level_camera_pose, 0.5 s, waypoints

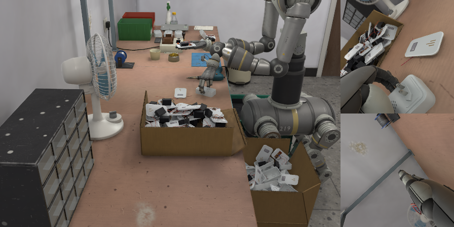R 91 550 1884, -51 -83 -23, -80 55 -22, 25, tips 47 87 62, 23 120 81, 3 129 86, -15 122 82, -33 101 74. L 172 761 1641, 5 100 -8, 57 4 82, 47, tips 13 -9 105, 20 -68 105, 6 -68 105, -8 -34 50, -18 -33 45. Camera 1533, 0 48 88, 100 1 0
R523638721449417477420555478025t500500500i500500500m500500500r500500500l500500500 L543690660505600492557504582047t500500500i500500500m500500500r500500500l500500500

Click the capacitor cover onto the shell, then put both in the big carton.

R523638721450417477419555478025t500501500m501501500r500500501l500501498 L543677660503600491570505572031t503459487i498521496m499521493r500499498l500499498
